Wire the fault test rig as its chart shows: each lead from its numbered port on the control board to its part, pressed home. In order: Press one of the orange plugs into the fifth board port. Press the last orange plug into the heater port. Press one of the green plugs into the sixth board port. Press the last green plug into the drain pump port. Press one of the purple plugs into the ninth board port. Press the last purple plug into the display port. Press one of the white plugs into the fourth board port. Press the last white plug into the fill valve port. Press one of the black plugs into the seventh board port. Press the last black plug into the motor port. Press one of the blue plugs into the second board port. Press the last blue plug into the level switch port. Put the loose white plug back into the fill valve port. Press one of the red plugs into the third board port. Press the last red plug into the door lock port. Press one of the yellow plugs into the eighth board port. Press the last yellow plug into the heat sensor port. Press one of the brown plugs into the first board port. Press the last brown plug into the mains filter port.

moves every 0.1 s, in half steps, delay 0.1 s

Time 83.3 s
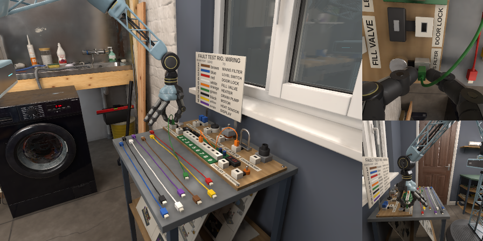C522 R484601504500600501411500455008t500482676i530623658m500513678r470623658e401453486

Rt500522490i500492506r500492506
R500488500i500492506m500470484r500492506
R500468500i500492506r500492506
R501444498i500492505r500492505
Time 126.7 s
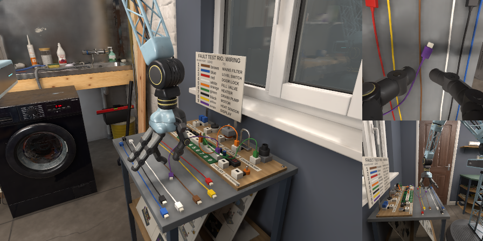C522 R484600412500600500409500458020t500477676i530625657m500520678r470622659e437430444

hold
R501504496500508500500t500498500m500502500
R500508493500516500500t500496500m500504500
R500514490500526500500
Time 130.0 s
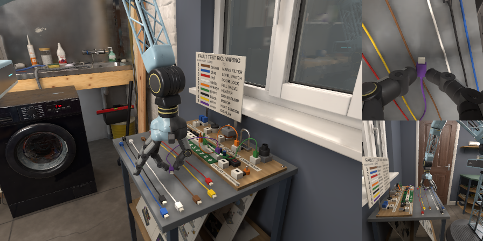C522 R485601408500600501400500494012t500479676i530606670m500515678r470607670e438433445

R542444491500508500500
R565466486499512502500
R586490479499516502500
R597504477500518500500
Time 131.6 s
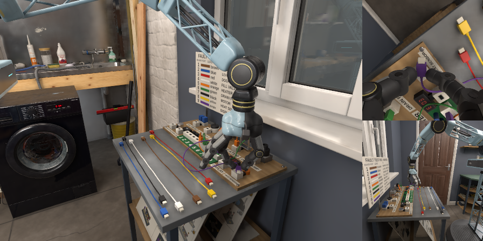C522 R537598396499600500403499523012t500479676i530606671m500515678r470605671e455460439

hold
R503514500501502498500
R503524500
R501528498
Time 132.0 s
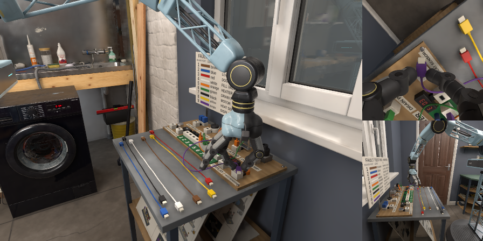C522 R537601396500600501403500523012t500479676i530606671m500515678r470605671e456461439

R501522498
R500520500
R502518501
R500518500
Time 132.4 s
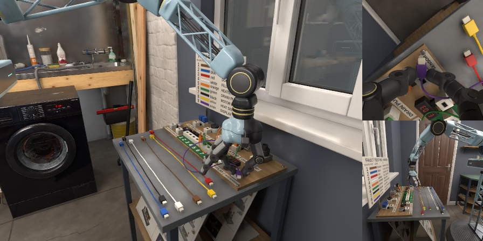C522 R538605396500600501403500523011t500480676i530606671m500515677r470605671e457464439

R500504500
R499488502500498500500
R499476504503496500500
R497474508510490500500
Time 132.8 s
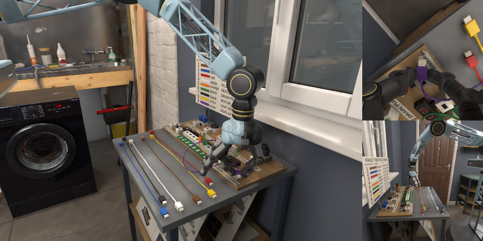C522 R537603396500600501402500522011t500480676i530606671m500515678r470605671e457463438

R494482511516484502500
R493494512520478503500
R492498517523474502500
R491498516524474501500
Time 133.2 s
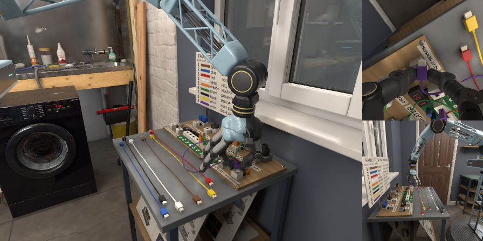C522 R536601399498599514400497507012t500480676i530606671m500515678r470605671e459457430

R492496517526474502500
R492498517526474502500
R492498517526474502500
R492498517526476502500
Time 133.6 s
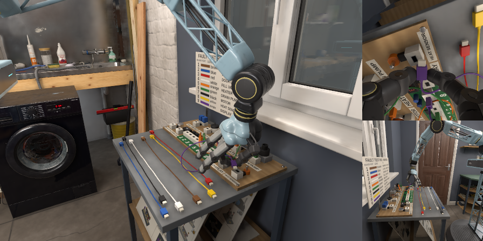C522 R534600404493595531401497487012t500480676i530606671m500515678r470605671e463455419

R492500517526476502500
R494508515526476502500
R496514512528480503500
R498522506525488504500
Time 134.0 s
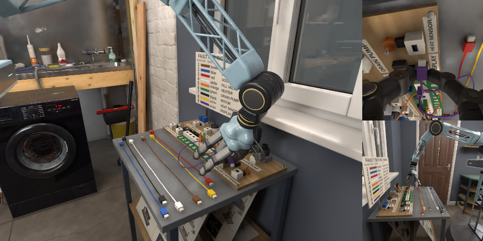C522 R533601407485588546405499470012t500480676i530606671m500515678r470605671e468459409

R500526500519496504500
R501520496
R504506491
R503494490498500499500
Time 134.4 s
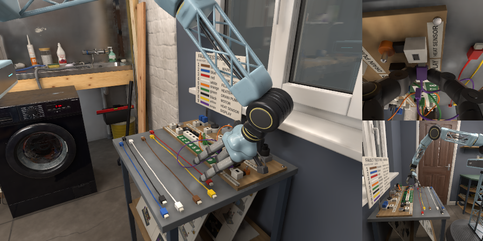C522 R533605407483583552405500468012t500480676i530606671m500515678r470605671e470465403

R501488488497500498500
R504486488494500498500
R504488485
R505488484494500498500
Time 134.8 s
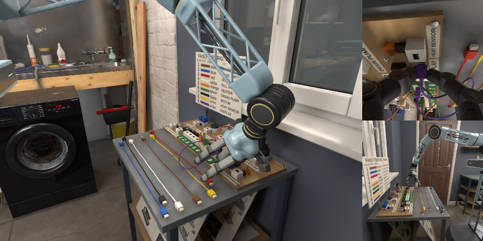C522 R534602404484585550405500468012t500480676i530606671m500515678r470605671e470463403

R506490482494500498500
R506492489
hold
hold
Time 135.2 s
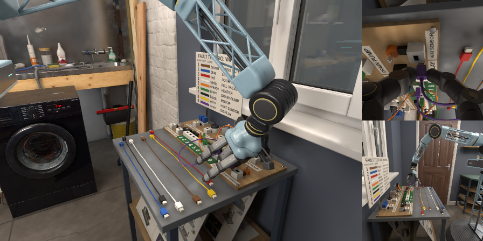C522 R535601402484586548405500468012t500480676i530606671m500515678r470605671e469462404

hold
hold
hold
R500496500t500509497i500501499m500486495r500502499
R499474502500504500500t500516494i500500499m500476489r500501499
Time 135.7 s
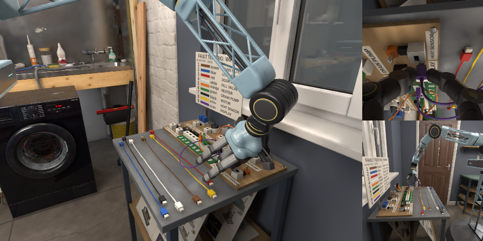C522 R535601402484586548405500468012t500480676i530606671m500515678r470605671e469462404

R498448506500508500500t500522490i500496502m500468483r500497502
R496422512500516500500i500493504r500494503
R494412515499526502500r500493504
R493424512499532502500i500493504r500494503
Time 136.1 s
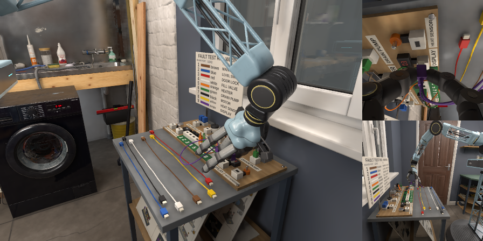C522 R535589403489586549403500477009t500481675i530602673m500514677r470602673e464449406

R492448514500536503500t500520491r500495502
R493468512500538503500
R493478512502538501500i500497501r500497501
R492484511502538501500
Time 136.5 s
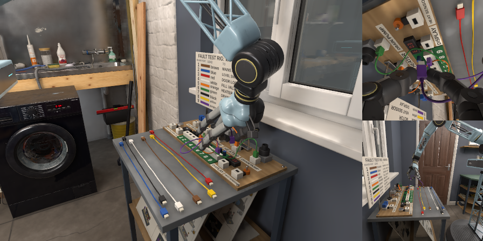C522 R533579406501586550400499504009t500481675i530596676m500514677r470596675e458437409

R493490510502538501500
R493494510499538502500
R493496510499538502500
R494498511500538500500
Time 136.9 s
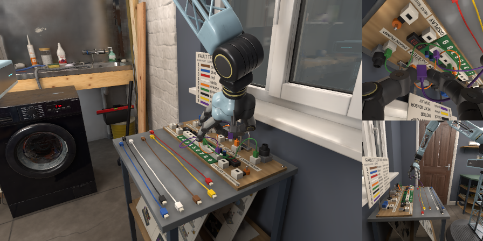C522 R532577408514586549405498531009t500481675i530594676m500514677r470595676e454431412

R493500510500540500500
R492502511499540502500
R493504512500538503500
R493510512502538501500
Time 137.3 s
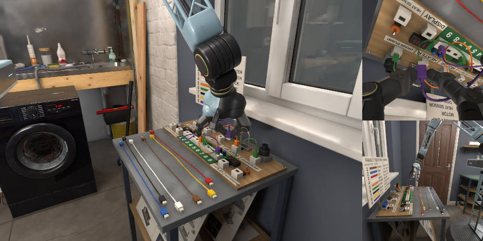C522 R531577410527586543418497557009t500481675i530594676m500514677r470595676e449427416

R494514511500538500500
R493518512500540500500
R494528515499538502500
R494554515499534502500
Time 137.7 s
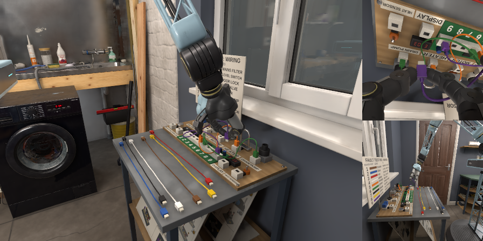C522 R530580413537586535438495578009t500481675i530594676m500514677r470595676e447426421

R492574514500530500500
R494574511500522500500
R497558508498514499500
R499532504
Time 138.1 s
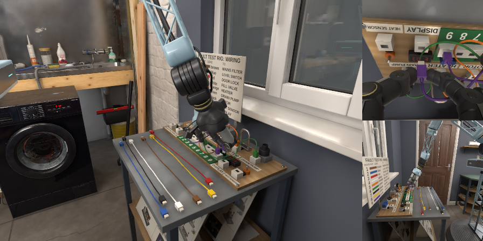C522 R529594415542587527454495589009t500481675i530594676m500514677r470595676e450436427

hold
hold
hold
hold
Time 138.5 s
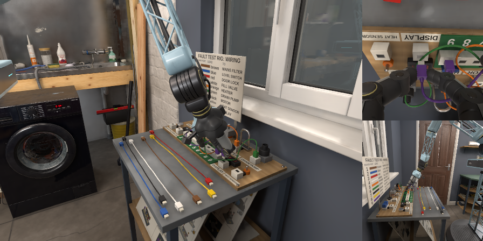C522 R529597416543586526455496589009t500481675i530594676m500514677r470595676e451437428

R492506494504502495500
R488510486507502490500
R492512487504500491500
R502510491
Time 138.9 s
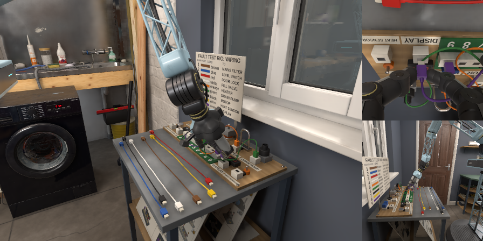C522 R528598414547584528456495589009t500481675i530594676m500514677r470595676e451440430

R513506502
R520502510
R510502517
R496502519
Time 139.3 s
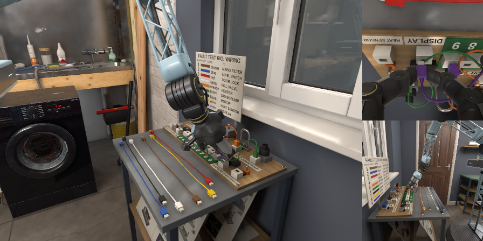C522 R530599415547583528455495589009t500481675i530594676m500514677r470595676e452441430

R483502510
R480502497
R492500491
R506500495
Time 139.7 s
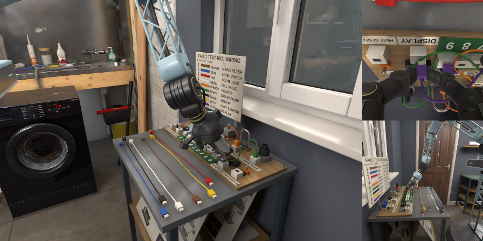C522 R527599416548583528455495589009t500481675i530594676m500514677r470595676e451440431

R510508497
R504516498
hold
R500512497
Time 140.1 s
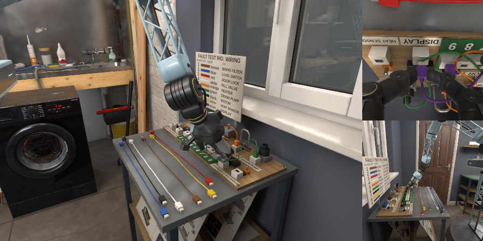C522 R529600416548583528455495589009t500481675i530594676m500514677r470595676e452442431

hold
hold
hold
R500510500
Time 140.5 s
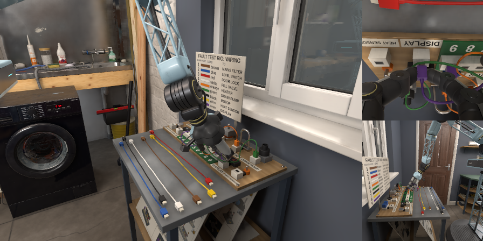C522 R529601415548583528455495589009t500482675i530594676m500514677r470595676e452442431

R500516500
R500520500
R500520500
R500518500
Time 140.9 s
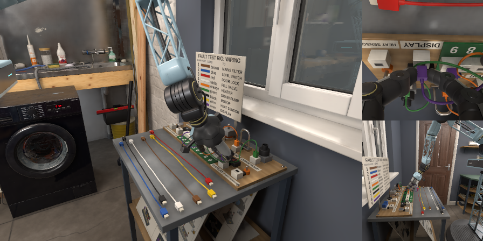C522 R529602415548583528455495589009t500482675i530594676m500514677r470595676e453444431

hold
hold
hold
R500504500t500518493m500471486r500499501
R500498500t500515494m500475488
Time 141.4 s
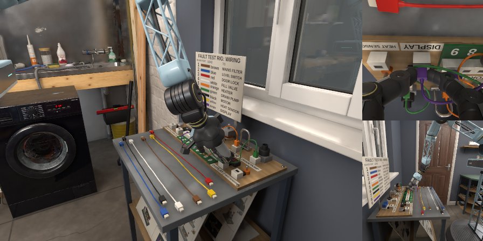C522 R529602415548583528455495589009t500482675i530595676m500514677r470595676e453444431

R500498500t500510496i500508497m500483492r500507497
Rt500502499i500517491m500497498r500519490
Rt500496500i500522487m500507500r500523486
Rt500495501i500517489m500508501r500518488
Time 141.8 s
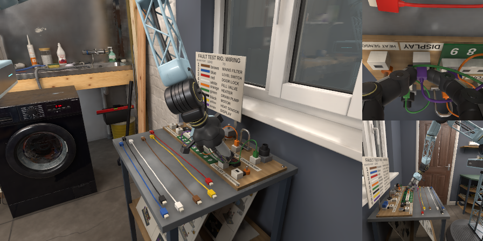C522 R529602415547583528455495589011t500480675i530605671m500515677r470607671e453443431

R500498500t500495501i500515488m500508501r500510492
Ri500510492m500504501r500509492
Rt500499500i500507494
R498496499
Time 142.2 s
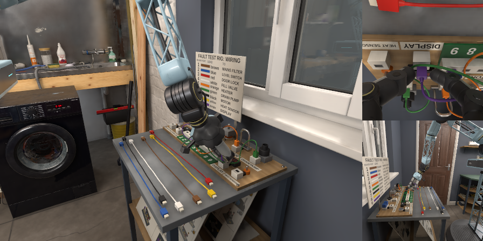C522 R529602415547583528455495589023t500476676i530621660m500522678r470620661e453443431

R490480493
R485462484
R491458461m500499500
R505466439
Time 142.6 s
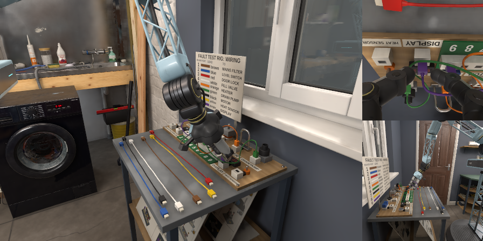C522 R527597413548583528455495589023t500476676i530624657m500523678r470625657e451437428

R519474414
R527472403
R526458408
R523442422e498466449
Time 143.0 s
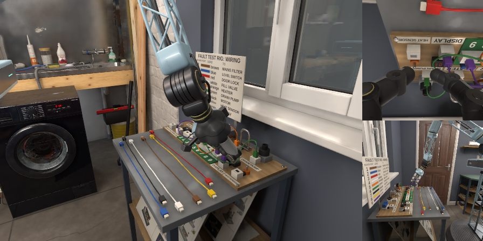C522 R531590395548583528455496589022t500476676i530625657m500522678r470625657e454433415

R513422450e479450464
R502414474500496500500t500501500m500499500e466438479
R486432502496488502500t500502499i500499501m500495498r500498502e464446495
R474460521490480503500t500501500i500501500m500499500r500500501
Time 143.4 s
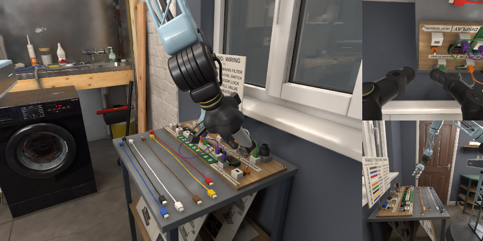C522 R533574386547583529453496588022t500476676i530625657m500521678r470625657e448422410

R465486537488472503500
R456500542486466505500
R453508547486464505500
R453508547485464504500r500501499
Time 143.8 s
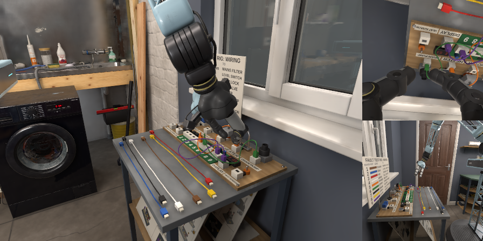C522 R524572393539587530436502576020t500477676i530625657m500520678r470624658e443418415

R453508547485464504500
R453508547486466505500
R454508548486466505500
R454508548486466505500
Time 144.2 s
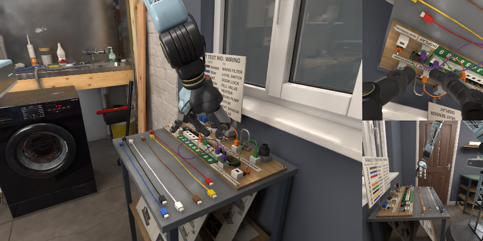C522 R514574403529591530418507557020t500477676i530624657m500520678r470623658e439416422

R453508547485464504500
R453508547485464504500
R453508547486466505500
R453508547486466505500
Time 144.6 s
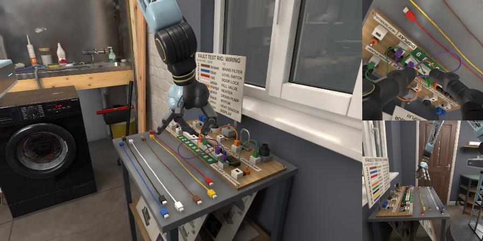C522 R504575413520595526406510533020t500477676i530624657m500520678r470623658e433415430

R453508547486464505500
R451508549484464505500
R448512553484466505500
R443514557485466504500
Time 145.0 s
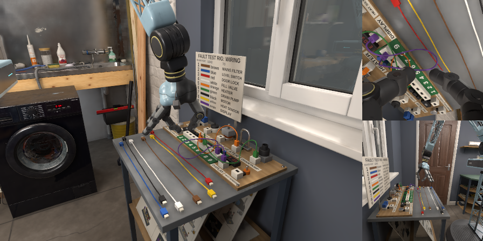C522 R495577422512597520401510510020t500477676i530624657m500520678r470623658e428414437

R435518564488466503500
R429520569488470503500
R423526573489476504500
R422530574490480503500
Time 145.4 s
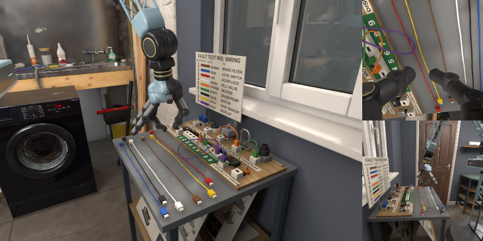C522 R479581437505599512402507482020t500477676i530624657m500520678r470623658e417415450

R423532573493484502500
R425532571494486501500
R423532573494486501500
R422530571494486501500
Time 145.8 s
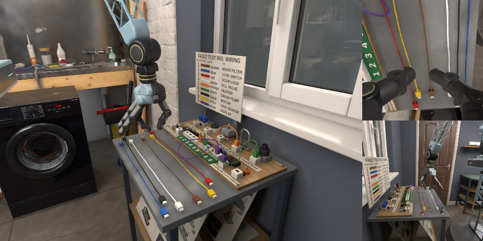C522 R463588452503600507405505471020t500477676i530624657m500520678r470623658e407418460

R422530571495486504500
R423532570495486504500
R425532571494486501500
R427530568494488501500
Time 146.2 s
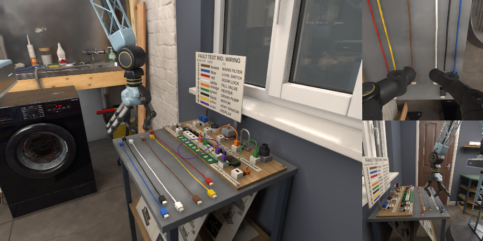C522 R447595467501600503408502461020t500477676i530624657m500520678r470623658e395422471

R441524556496490502500
R460518540497492500500
R480510520
R491502506
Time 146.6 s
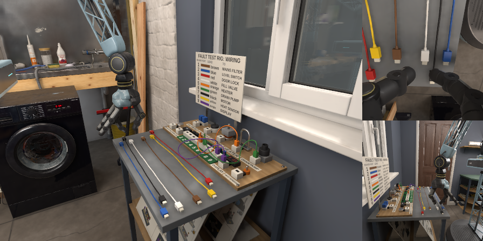C522 R436600477500600500411500454020t500477676i530624657m500520678r470623658e386426478

hold
hold
R506516482t500498500m500502500
R512532464t500496500m500504500
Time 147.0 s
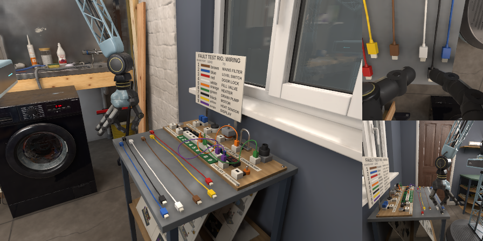C522 R435600478500600500411500455020t500477676i530624657m500520678r470623658e388426477

R513540462e557520490
R511538476502502501500e549524494
R503536490t500499500e538526499
R501532496e530522500
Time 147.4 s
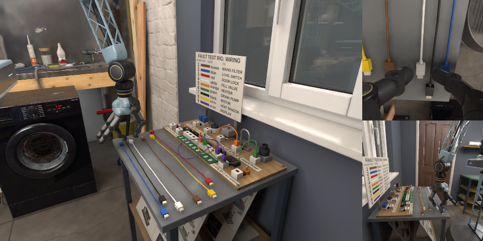C522 R437608471500600500411500455027t500473676i530624657m500524678r470623658e398431476

R500518497e517514500
R498506499e508504499
Re503502500
Rt500501500m500499500
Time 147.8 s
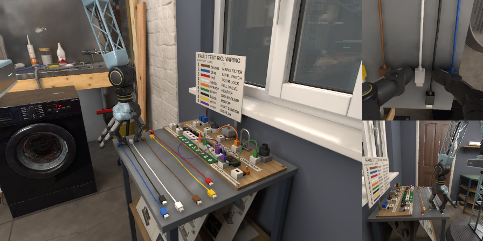C522 R437611471500600501411500455027t500473676i530624658m500524678r470623658e400433476

Rt500504500m500495500
hold
Rt500504500
Rt500504500m500495500
